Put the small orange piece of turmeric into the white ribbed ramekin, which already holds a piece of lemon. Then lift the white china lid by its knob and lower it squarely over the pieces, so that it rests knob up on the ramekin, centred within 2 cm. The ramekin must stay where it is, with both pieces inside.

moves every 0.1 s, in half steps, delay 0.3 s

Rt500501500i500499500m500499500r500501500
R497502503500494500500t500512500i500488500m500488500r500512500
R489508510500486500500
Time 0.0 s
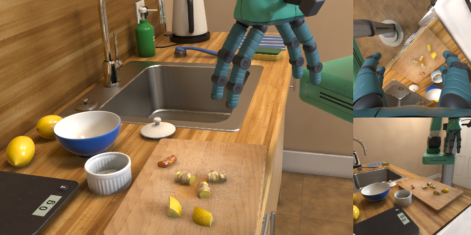C524 R532553394500600500412500453126t518426647i518574647m482574647r482426647e583453436

R483514516500476500500t500510499i500489499m500489499r500511499
R478518519500468500500t500507499i500490499m500490499r500510499
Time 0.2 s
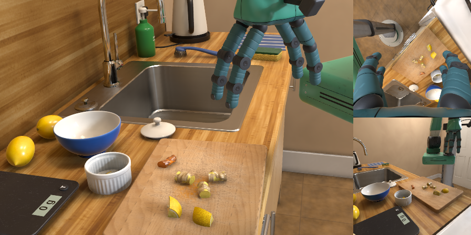C524 R532553394500600500412500453126t518427647i518573647m482573647r482427647e583453436

R473520524500462500500t500506500i500489500m500489500r500511500
R468524529500462500500t500506500i500488500m500488500r500512500
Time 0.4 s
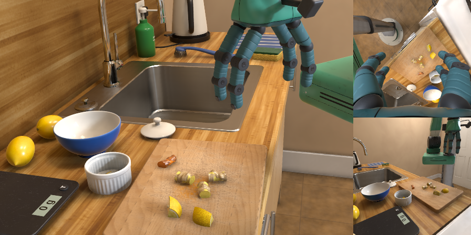C524 R530554395500600500415500447109t518437647i518562647m482562647r482438647e582454436

R465528532500462500500t500506500i500488500m500488500r500512500
R462530533500462500500t500507500i500488500m500488500r500512500
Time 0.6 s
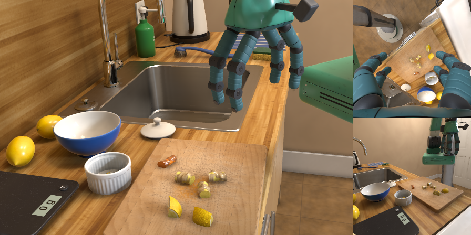C524 R528556397500600500422500437100t518441646i518557646m482557646r482443646e580454436

R462532535500462500500t500508500i500488500m500488500r500512500
R460532535499462502500t500509500i500488500m500488500r500512500
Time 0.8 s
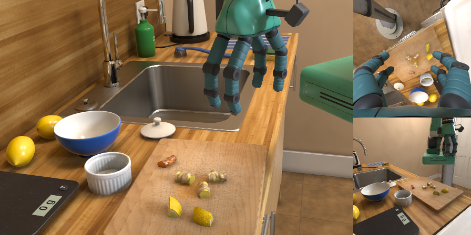C524 R524559401500600500432500427089t518445647i518550647m482550647r482450647e578455436

R459532537500462500500t500509500i500488500m500488500r500512500
R459530537502462501500t500509500i500495500m500495500r500505500
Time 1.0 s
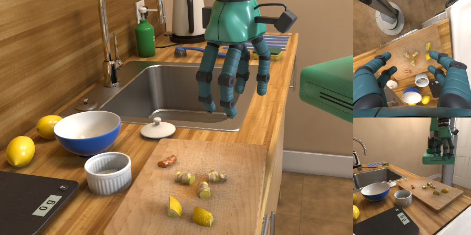C524 R520562404501600500443500418077t518449646i518543647m482543647r482457647e574456436

R461532537502462501500t500511500i500495500m500495500r500505500
R462532535499462502500t500512500
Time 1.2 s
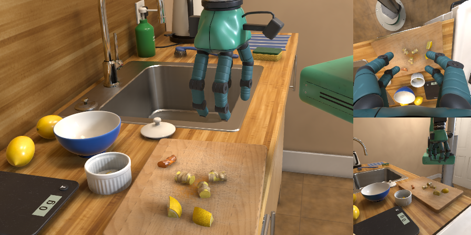C524 R517565407500600500452500412068t518453646i518537647m482537647r482463647e571458437

R462532535499464502500t500504500i500491499m500491499r500509499
R462530535500464500500t500514496i500475492m500475492r500525492
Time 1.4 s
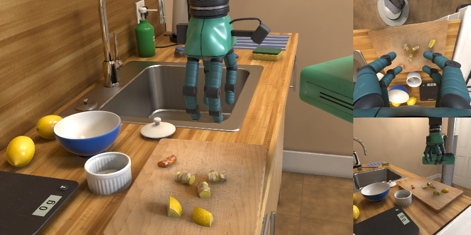C524 R512569412500600500468500405055t518460647i518532647m482532647r482468647e567460438

R460532535500462500500t500506499i500492498m500492498r500508498
R462534535500462500500t500501501i500507502m500507502r500493502
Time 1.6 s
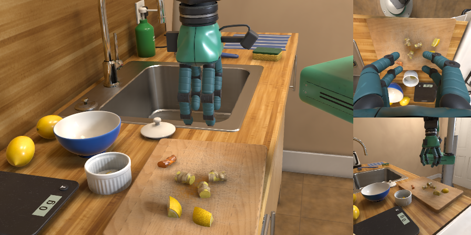C524 R508572416500600500481500402046t518468647i518530647m482530647r482470647e563462438

R462534533502462501500i500515504m500515504r500485504
R465536532501462502500
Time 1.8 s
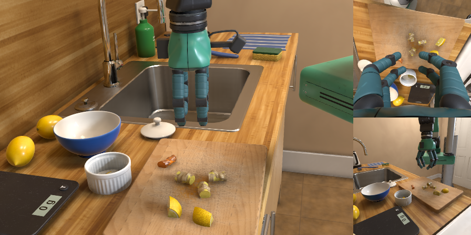C524 R504576420500600500495500400027t518474645i518516643m482516643r482484643e559464440

R465540532499462502500
R467542531500462500500
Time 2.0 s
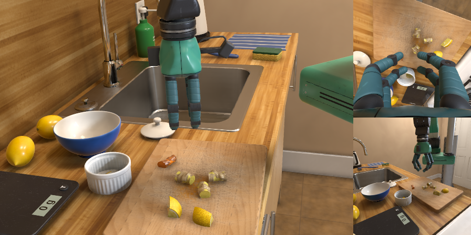C524 R500579423501600500508500400033t518473646i518522645m482522645r482478645e555467441

R470542527500462500500
R474544522500462500500
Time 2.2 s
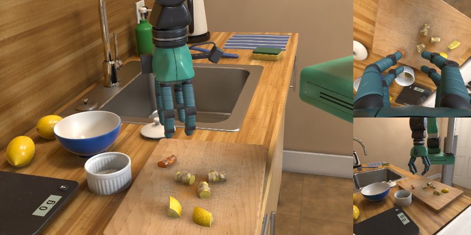C524 R497582426500600500519500402040t518471647i518528646m482528646r482472646e551469442

R481542518500464500500
R486538513500462500500
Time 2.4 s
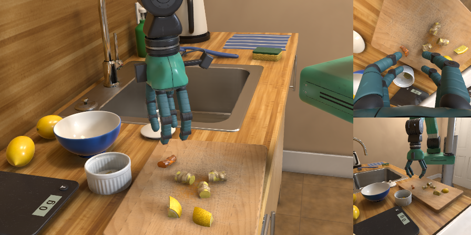C524 R492588430500600500536500407042t518471647i518529646m482529646r482471646e547473443

R492532508499466502500
R495526503499472502500
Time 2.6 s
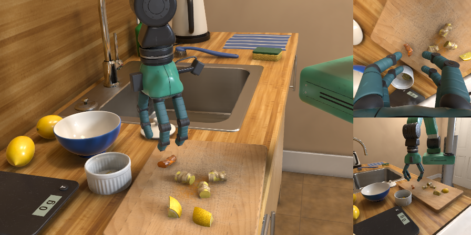C524 R490592432501600500548500412042t518471647i518529646m482529646r482471646e543476444

R499516502500482500500
R500506500
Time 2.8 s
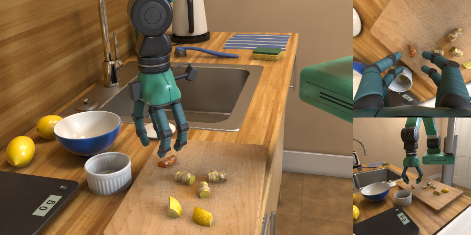C524 R489596433501600500560499420042t518471647i518529646m482529646r482471646e540479444

hold
R500500500
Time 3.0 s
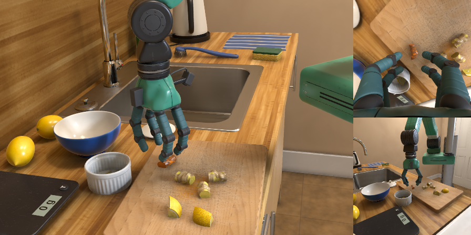C524 R488599434500600500567500426042t518471647i518529646m482529646r482471646e539481444

Rt500502500i500499500m500499500r500501500
R500504500500498500500t500506500i500495500m500495500r500505500
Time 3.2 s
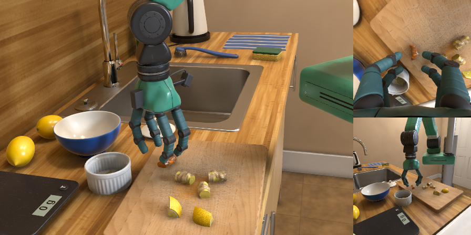C524 R488599434500600500568499427042t518471647i518529646m482529646r482471646e538481444

R501508498500496500500
R503510497500494500500i500495500m500495500r500505500
R503510495500494500500t500505499i500494499m500494499r500506499
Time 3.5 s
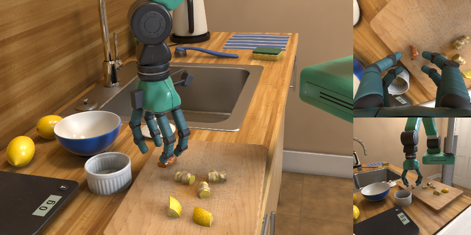C524 R488599434500600500568500427040t518472647i518529646m482529646r482471646e538481444

R503510497500494500500t500513496i500483495m500483495r500517495
R503512497500494500500t500499500i500499500m500499500r500501500
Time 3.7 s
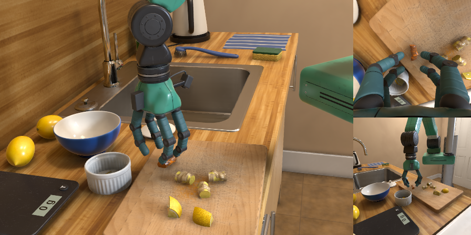C524 R488600434500600500569500428034t518476647i518526646m482526646r482474646e538482444

R501512498t500496501
R500512500
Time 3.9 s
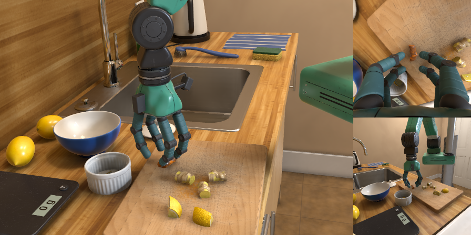C524 R489601433500600500571500430027t518479646i518522646m482522646r482478646e538482444

R500512500i500504501m500504501r500496501
R500512500
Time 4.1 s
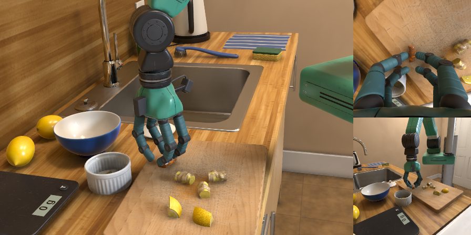C524 R489603433500600500573500431018t518482645i518516645m482516645r482484645e537483444

R500512500
R500512500
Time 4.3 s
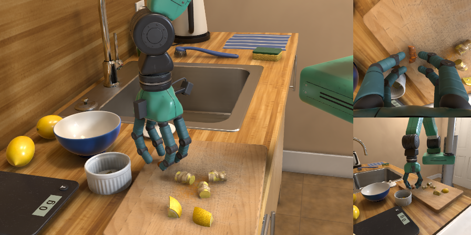C524 R489604433500600500573500431027t518478647i518521646m482521646r482479646e537483443

R500512500
R500500500
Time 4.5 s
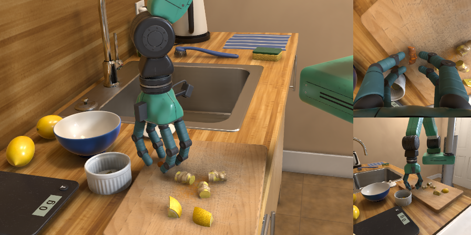C524 R489605433500600500573500431028t518478647i518522646m482522646r482478646e536484443

hold
hold
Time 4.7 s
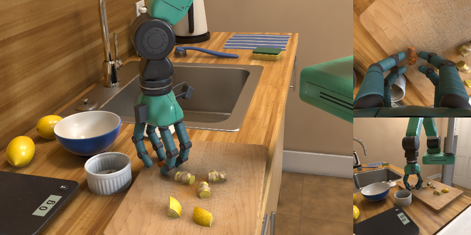C524 R489606433500600500573500431028t518478646i518522646m482522646r482478646e536485443

hold
hold
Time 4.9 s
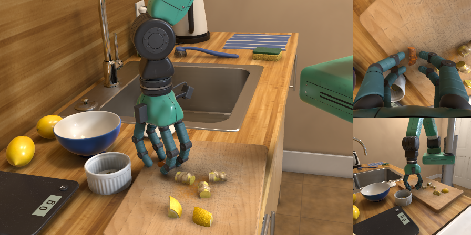C524 R489606433500600500573500431028t518478647i518522646m482522646r482478646e536485443

hold
hold
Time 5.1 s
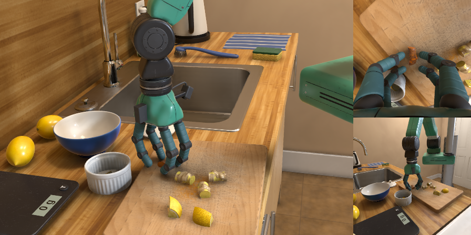C524 R489606433500600500573500431028t518478647i518522646m482522646r482478646e536485443

Rt500505500i500496500m500496500r500504500
hold
Rt500505500i500496500m500496500r500504500
Rt500505500i500496500m500496500r500504500
